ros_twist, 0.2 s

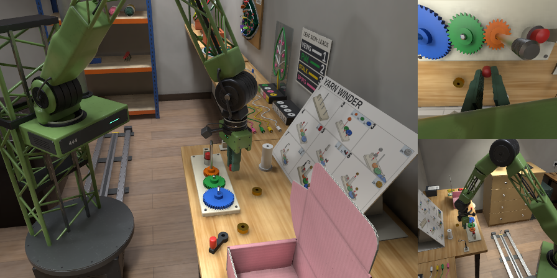R 779 27 38, 0 0 -100, -81 59 0, 17. Base. Camera 1128 -697 580, -45 75 -48, 86 51 0

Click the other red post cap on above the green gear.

twist: {linear: {x: -0.039, y: -0.096, z: 0.093}, angular: {x: 0.00, y: -0.01, z: 1.34}}
gripper: {position: 0.009}
cmd_vel: {linear: {x: 0.000, y: 0.000}, angular: {z: 0.00}}
